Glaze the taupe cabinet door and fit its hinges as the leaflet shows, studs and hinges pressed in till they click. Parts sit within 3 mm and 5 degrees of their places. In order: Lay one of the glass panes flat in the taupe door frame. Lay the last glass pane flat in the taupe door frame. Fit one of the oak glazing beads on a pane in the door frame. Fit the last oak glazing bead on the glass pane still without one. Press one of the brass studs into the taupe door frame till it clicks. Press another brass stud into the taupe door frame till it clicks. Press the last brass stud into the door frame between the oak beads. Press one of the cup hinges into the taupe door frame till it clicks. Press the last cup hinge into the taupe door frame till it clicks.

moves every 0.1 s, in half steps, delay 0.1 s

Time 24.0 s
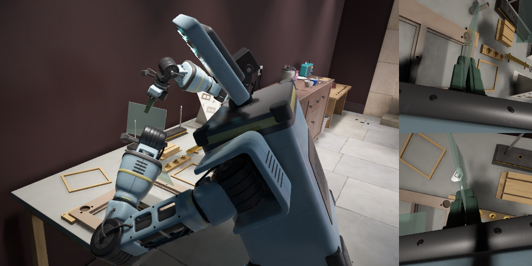C522 R453611573458590509520500598003e539592601 L464635506480568570546443568003e462643406

R500498500500502500500 L500498500
hold
hold
L507516511502500500500
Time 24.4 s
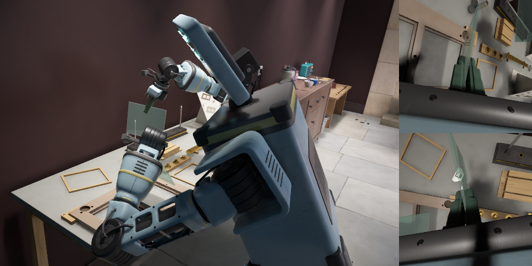C522 R453611573458590509521500598003e539592601 L464635506480568570546443568003e462643406

L515532522
L519540527502498502500
L519540527502498502500e515518510
L517536524
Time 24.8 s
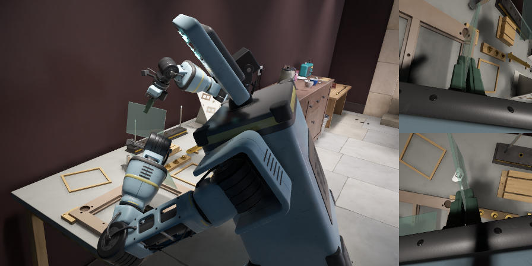C522 R453611573458590509521500598003e539592601 L467644511479567571545443568003e465647408

L514530520504500501500
L508522513
L505516505
L502510500500500500500
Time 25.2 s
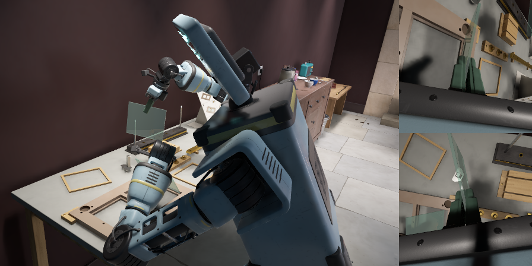C522 R453611573458590509521500598003e539592601 L469649515478566572545442567003e468650409

L500508500
L504506499
L506502497
L506500497
